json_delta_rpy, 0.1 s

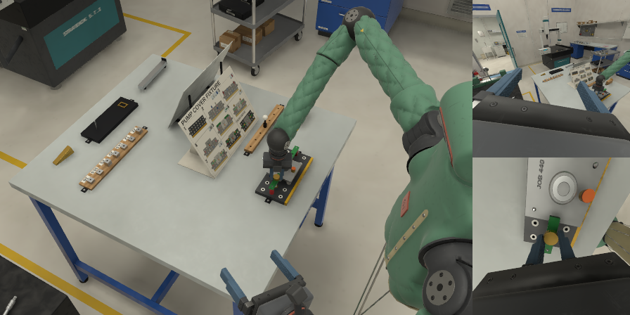R 526 -443 82, 0 0 -100, -100 -9 0, 27. L 527 306 693, 65 -76 -7, -74 -61 -30, 110. Base. Camera 468 743 1491, 12 -66 -74, -99 -15 -3

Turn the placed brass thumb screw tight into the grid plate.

{"right": {"grip": 0.38}}
